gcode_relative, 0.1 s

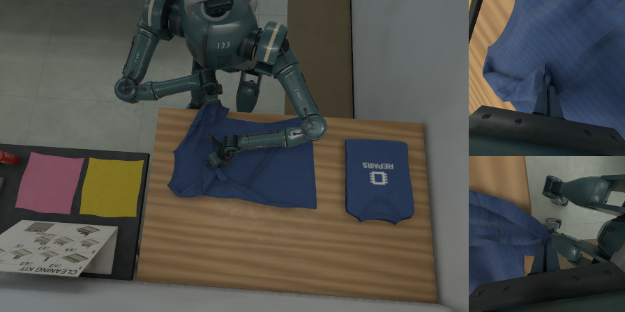R 192 26 853, -8 -1 -100, -89 -45 8, 3. L 468 138 818, 33 -27 -90, -72 55 -43, 3. Base. Camera 646 311 2018, -20 -9 -98, -36 93 -1

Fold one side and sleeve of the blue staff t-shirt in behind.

T1 G91 G1 X0.0 Y0.0 Z0.0 A0.0 B0.0 C0.0 S0.4
T2 G91 G1 X2.7 Y0.8 Z10.4 A0.0 B0.7 C1.4 S0.3
